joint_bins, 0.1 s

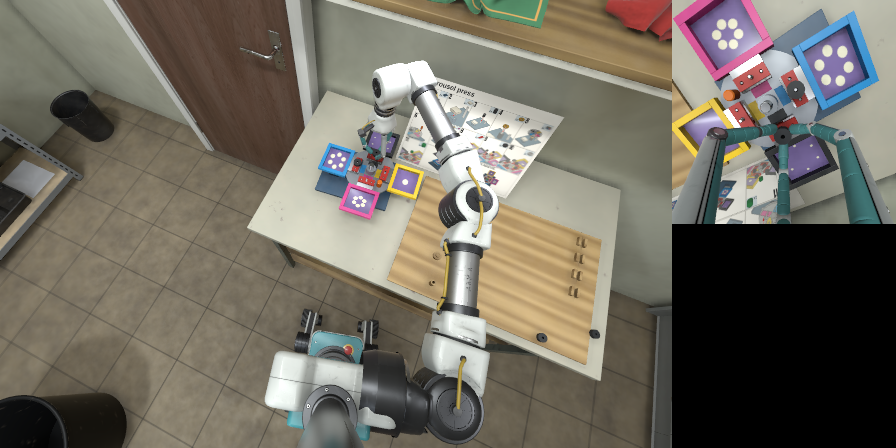R joints 100 10 -84 39 -94 96 -170, 736 -36 113, 0 -1 -100, 94 33 0, 20, tips 0 -17 198, 13 8 199, -15 8 199. Torso joints 260. Base. Camera 138 4 958, 35 6 -93, 16 -99 0

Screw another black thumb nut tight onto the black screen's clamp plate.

127 128 128 128 128 127 128 8 128 128 128 128 128 128 128 128 128 128 128 128 128
